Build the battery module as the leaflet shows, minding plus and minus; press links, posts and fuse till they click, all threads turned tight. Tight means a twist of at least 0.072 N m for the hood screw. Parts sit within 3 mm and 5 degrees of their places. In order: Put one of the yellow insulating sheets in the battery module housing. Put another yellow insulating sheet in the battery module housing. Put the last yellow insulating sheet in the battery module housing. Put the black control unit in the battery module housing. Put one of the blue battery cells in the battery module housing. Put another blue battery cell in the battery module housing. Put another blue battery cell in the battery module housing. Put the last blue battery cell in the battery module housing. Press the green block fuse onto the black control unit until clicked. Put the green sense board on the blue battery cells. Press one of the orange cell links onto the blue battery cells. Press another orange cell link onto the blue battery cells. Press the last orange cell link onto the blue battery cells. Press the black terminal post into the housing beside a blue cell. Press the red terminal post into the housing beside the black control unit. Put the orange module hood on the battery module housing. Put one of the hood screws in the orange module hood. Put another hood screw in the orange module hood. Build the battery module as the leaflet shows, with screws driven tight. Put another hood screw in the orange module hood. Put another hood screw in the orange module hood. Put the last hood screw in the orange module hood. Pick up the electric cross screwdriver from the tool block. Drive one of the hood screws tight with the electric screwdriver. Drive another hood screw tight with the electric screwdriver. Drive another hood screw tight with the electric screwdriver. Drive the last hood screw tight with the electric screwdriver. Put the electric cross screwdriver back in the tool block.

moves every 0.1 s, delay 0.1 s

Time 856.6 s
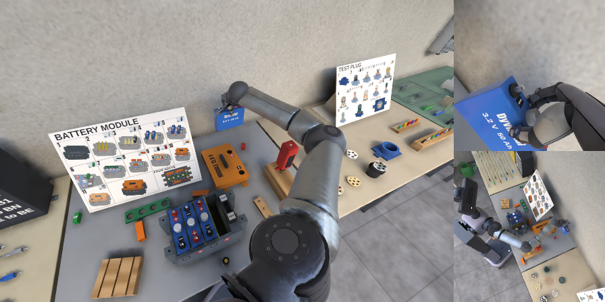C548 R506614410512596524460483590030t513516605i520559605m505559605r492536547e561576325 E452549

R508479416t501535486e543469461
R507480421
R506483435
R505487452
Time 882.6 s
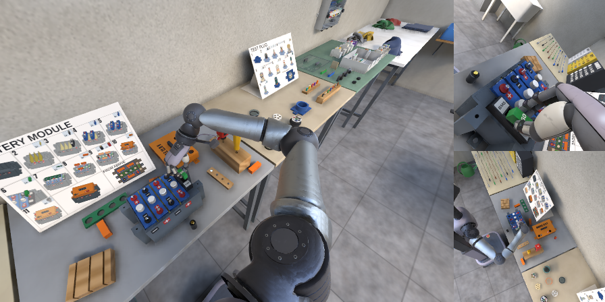C548 R465623339501600500427500431009t512527605i520548606m505550605r491536547e549582331 E452549

hold
hold
R498500498499504500500
R497501497499508500500
R497502497498510500500
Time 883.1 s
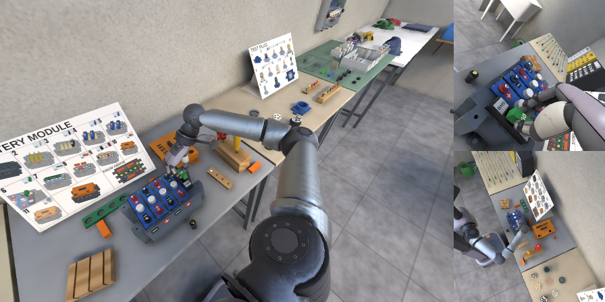C548 R465623338501600499426500433009t512527605i520548606m505550605r491536547e549582331 E452549

R498502497499509500500i499490496m499493497r500501500
hold
hold
R499500499
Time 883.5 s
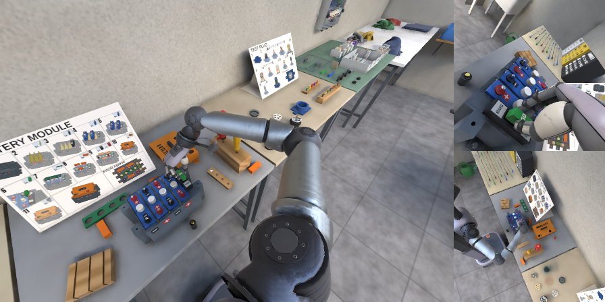C548 R464624338500600498420499440009t512527605i522547606m505550605r491536547e550582331 E452549

Ri497492497
hold
hold
R500499499500501501500
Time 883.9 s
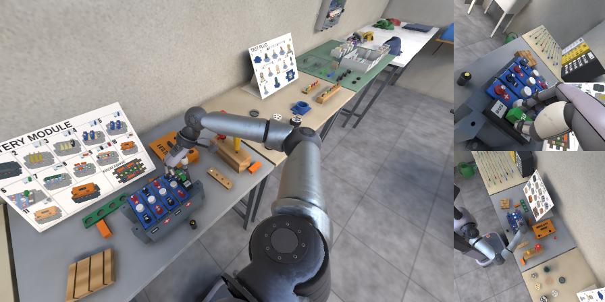C548 R464624338500600498420499440009t513527605i521548606m505550605r491537547e550582331 E452549

R500500499502503502500i497490497m500494498
R500501499502504502500
R500503499502503501500
R500504499
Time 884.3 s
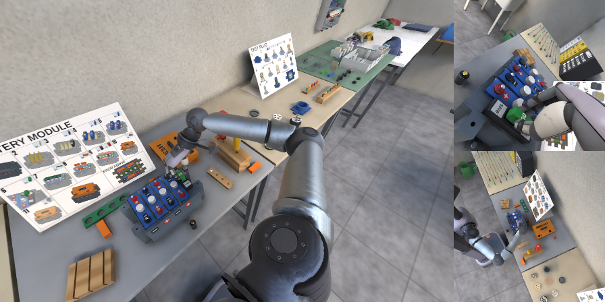C548 R464624338499600500418499443009t513528604i521548607m505551605r491537547e552581330 E452549

R499505499i498489496m499492497
R499505499
R499506499
R499505500
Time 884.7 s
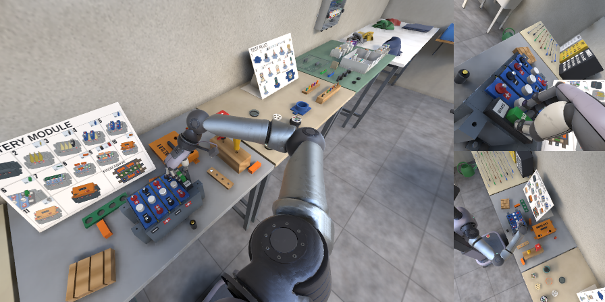C548 R464626338498600500418499443009t513528604i521548606m504550606r491537547e552581330 E452549

R499505500
R499500500
hold
hold
R499500499
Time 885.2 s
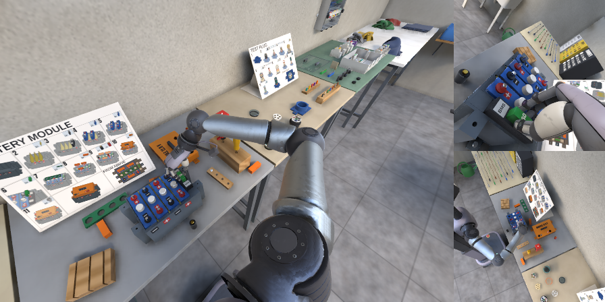C548 R464626338498600500418499443009t513528604i521548606m504550606r491537547e552581330 E452549

hold
hold
Rt502514495i498492497m500494497
Rt501505499i499497499m500498499
Rt500499500i500501500m500501500
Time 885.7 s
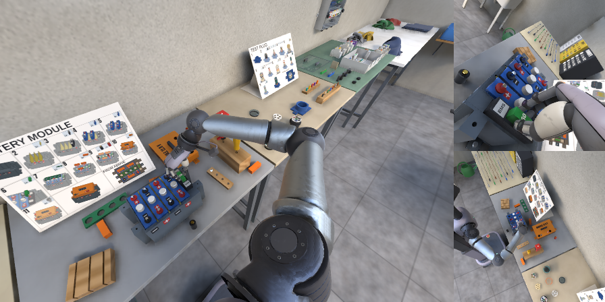C548 R464626338498600500418499443009t513527605i521548606m504550606r491537547e552581330 E452549

Rt500498500i500502500m500502500
Rt500497500i500503500m500503500
Rt500497500i500504500m500504500
Rt500495500i499509499m500505500r500498503
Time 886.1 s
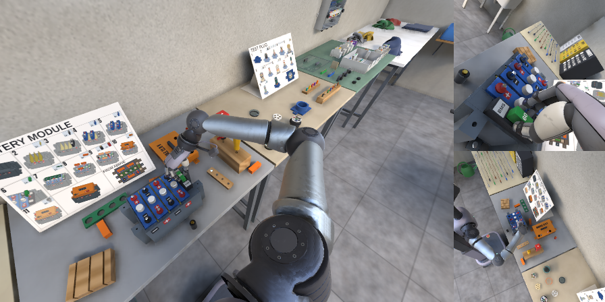C548 R464626338499600500418499443015t512524605i521550606m504553606r491537547e552581330 E452549

Rt500498500i499507499m501503500r500499504
Ri499504499r500499504
Rr500499505
hold
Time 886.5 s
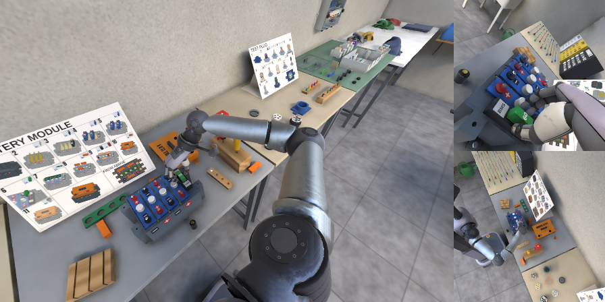C548 R464626338499600500418499443023t512521605i520557605m505556606r491535551e552581330 E452549

Rr501499503
hold
Rr500500501
Rr500500501
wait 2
R501491500
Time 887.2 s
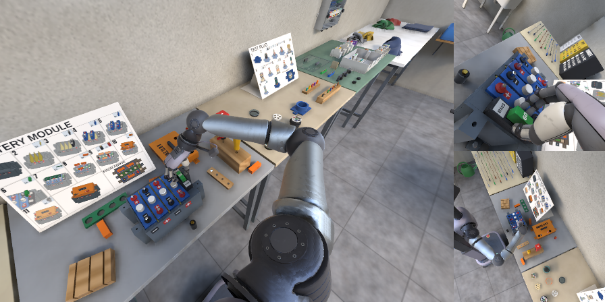C548 R464626338498600500418499443023t512522605i520557605m505556606r492534555e552581330 E452549

R503484502
R508485506500500499500
R512492508500500498500
R510498507
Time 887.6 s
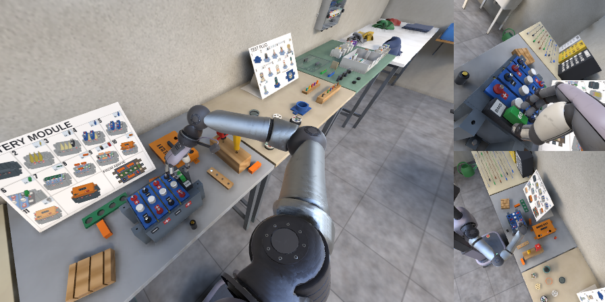C548 R465622339499600500418499443023t512522605i520557605m505556606r492534555e553580330 E452549

R506500504
hold
hold
hold
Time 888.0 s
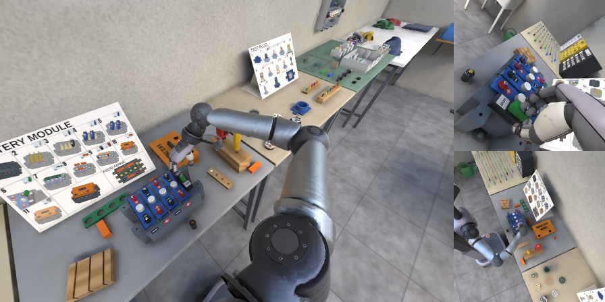C548 R468622341500600500418500443023t512522605i520557605m505556606r492534555e554580330 E452549

hold
R499502499
R499504499
R499506499
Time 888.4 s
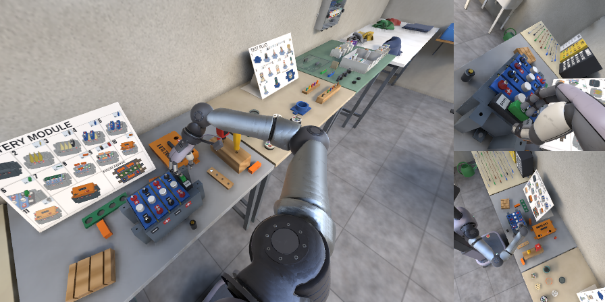C548 R468622341500600500418500443022t512522605i520557605m505556605r492534555e554580330 E452549

R500506499m500501500
R500507499
R500508500
R500510500
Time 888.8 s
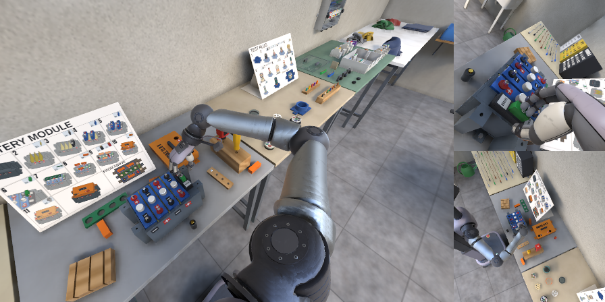C548 R467623341499600500418500443022t512522605i520556605m505555605r492534555e554580330 E452549

R500511500m501502501
R500512500
R501513501m501502501
R501515501m500503502
